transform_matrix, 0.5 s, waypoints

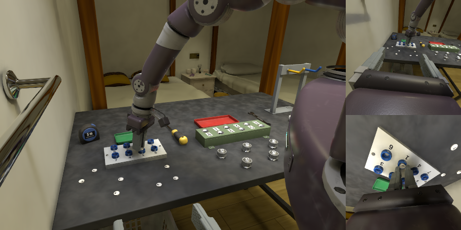R 580 -134 41, 18 2 -98, -12 99 0, 14. L 264 182 179, 79 -61 -7, -62 -78 -8, 94. Camera 151 339 411, 49 -79 -38, -85 -53 0
right matrix: -0.976 -0.123 0.181 0.580 -0.121 0.992 0.018 -0.134 -0.182 -0.004 -0.983 0.041; gripper: 0.014
left matrix: 0.003 -0.618 0.786 0.264 -0.110 -0.781 -0.614 0.182 0.994 -0.085 -0.070 0.179; gripper: 0.094

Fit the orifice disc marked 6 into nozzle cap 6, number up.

right matrix: -0.974 -0.124 0.187 0.582 -0.122 0.992 0.021 -0.130 -0.188 -0.002 -0.982 0.044; gripper: 0.025
left matrix: 0.002 -0.618 0.786 0.264 -0.111 -0.781 -0.614 0.182 0.994 -0.086 -0.070 0.179
